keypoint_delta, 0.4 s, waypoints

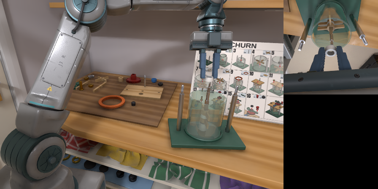R 199 182 540, -1 94 -33, 100 -1 -5, 24. Base. Camera 390, 0 42 91, 100 0 0

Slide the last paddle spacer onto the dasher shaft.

R502537493525499498477499501 B500500500
